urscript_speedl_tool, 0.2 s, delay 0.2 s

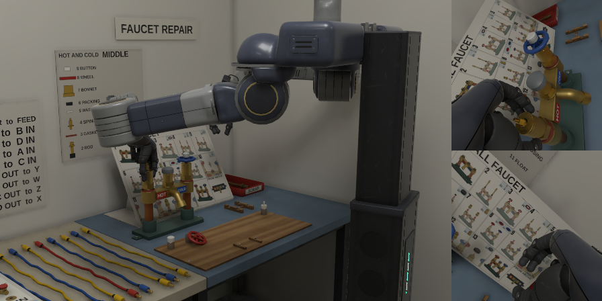R -14 287 1708, 0 100 0, -78 0 62, 28, tips 15 25 124, 23 68 125, 6 68 125, -10 40 66, -21 39 59. L -225 378 1488, 0 100 0, -18 0 -98, 36, tips 15 -21 124, 24 -72 126, 7 -72 125, -10 -41 59, -22 -40 53. Base. Camera 1380, 0 20 98, 100 0 0

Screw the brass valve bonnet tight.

speedl(in_tool([0.000, 0.000, 0.000, 0.00, 0.00, 0.00]), a=5) # right
rq_move(180) # right
set_thumb([0.000, 0.000, 0.000]) # right
set_index([0.000, 0.000, 0.000]) # right
set_middle([0.000, 0.000, 0.000]) # right
set_ring([0.000, 0.000, 0.000]) # right
set_little([0.000, 0.000, 0.000]) # right
speedl(in_tool([0.000, 0.000, 0.000, -0.02, -0.01, -1.34]), a=5) # left
rq_move(160) # left
set_thumb([0.000, 0.000, 0.000]) # left
set_index([0.000, 0.000, 0.000]) # left
set_middle([0.000, 0.000, 0.000]) # left
set_ring([0.000, -0.001, 0.008]) # left
set_little([0.000, 0.000, 0.000]) # left
set_base([0.000, 0.000, 0.00])
